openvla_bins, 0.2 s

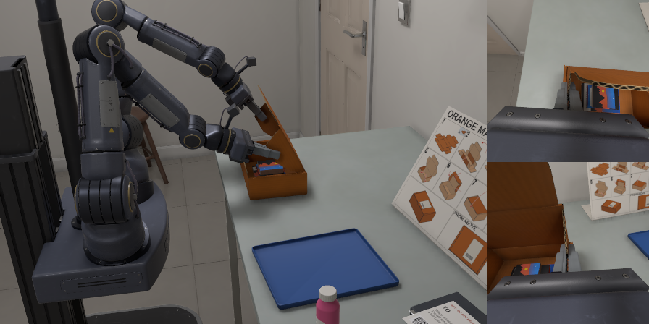R 82 -22 1499, 94 24 23, 12 41 -91, 2. L 55 -136 1694, 66 65 38, 11 41 -90, 2. Base. Camera 733, -6 -91 -42

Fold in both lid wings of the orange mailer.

124 133 131 130 136 110 0 122 135 130 130 134 111 0 128 128 128
